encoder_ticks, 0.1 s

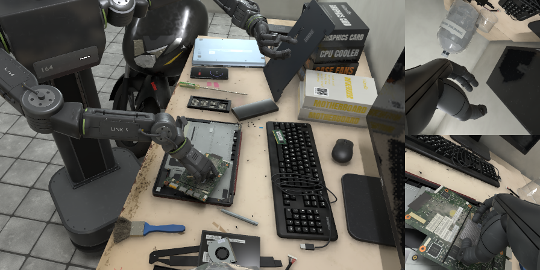R joints 75 -11 -93 48 60 -46 46, 590 193 42, -7 13 -99, 89 46 -1, 19, tips 14 16 92, 16 59 92, 5 38 53, -8 37 47, -19 35 43. L joints 55 98 -57 106 28 2 -42, 560 493 348, 90 40 15, -43 86 26, 32, tips 13 -17 105, 20 -62 105, 5 -62 105, -8 -34 56, -18 -33 50. Torso joints 642. Camera 1103 -155 798, -60 40 -69, 56 83 1
2900,1922,988,2598,2731,1524,2567,19,14,16,92,16,59,92,5,38,53,-8,37,47,-19,35,43,2670,3163,1403,3255,2368,2073,1571,32,13,-17,105,20,-62,105,5,-62,105,-8,-34,56,-18,-33,50,642

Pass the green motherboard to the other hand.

2924,1947,1003,2652,2744,1495,2562,4,15,28,88,17,46,87,5,38,54,-8,37,47,-19,35,43,2693,3137,1356,3239,2310,2150,1476,33,13,-17,105,20,-62,105,6,-62,105,-9,-34,56,-18,-32,50,642
